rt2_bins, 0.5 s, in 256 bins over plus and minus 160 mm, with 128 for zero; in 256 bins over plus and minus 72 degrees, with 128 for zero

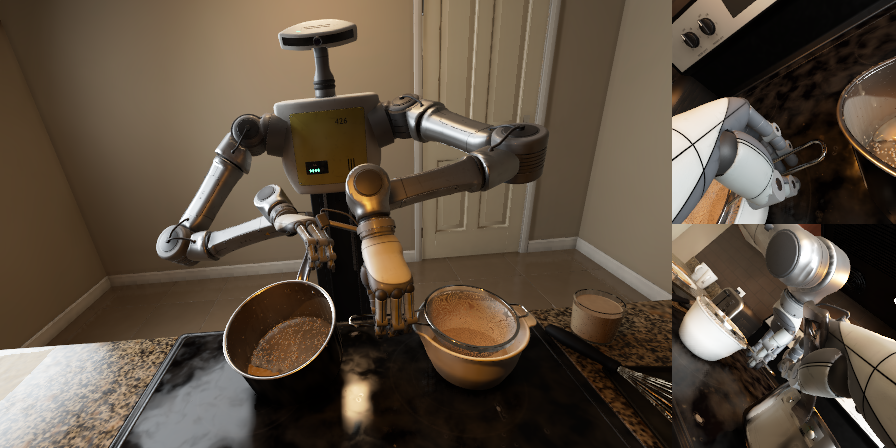R 536 -34 135, 63 20 -75, 58 51 63, 0, tips 25 83 118, 25 91 135, 6 78 126, -11 82 127. L 677 78 99, 1 -3 -100, -97 -23 0, 9, tips 16 -35 134, 25 -62 136, 6 -59 134, -11 -68 131. Camera 1127 38 474, -92 -4 -38, 0 100 -10

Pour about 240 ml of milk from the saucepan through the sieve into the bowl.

0 128 128 128 128 128 128 255 128 128 128 128 128 128 128 128 128 128 128 128 128 128 128 128 128 128 133 126 141 128 128 113 128 128 111 129 128 113 128
